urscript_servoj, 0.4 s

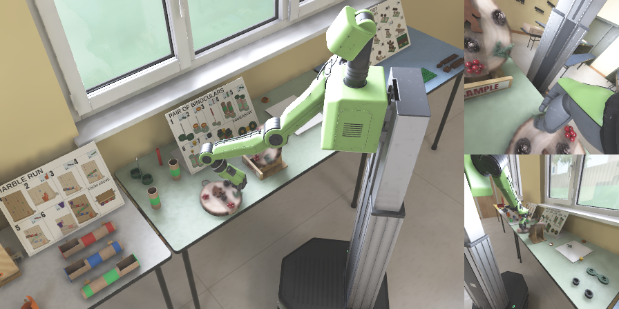R joints 36 -8 38 -110 -155, 446 -99 54, -2 -14 -99, -97 26 -2, 8, tips 15 30 125, 15 63 125, 7 44 70, -10 40 64. Torso joints 782. Base. Camera 182 1133 1480, 16 -70 -70, -98 -17 -6
servoj([0.6283, -0.1477, 0.6643, -1.9267, -2.7039])
rq_move(234)
set_thumb([0.015, 0.030, 0.125])
set_index([0.015, 0.063, 0.125])
set_middle([0.007, 0.044, 0.070])
set_ring([-0.010, 0.040, 0.064])
set_torso([0.782])
set_base([0.000, 0.000, 0.0000])

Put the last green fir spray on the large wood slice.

servoj([0.4755, -0.1496, 1.1116, -1.9763, -2.3476])
rq_move(235)
set_thumb([0.015, 0.031, 0.125])
set_middle([0.006, 0.044, 0.073])
set_ring([-0.010, 0.040, 0.066])
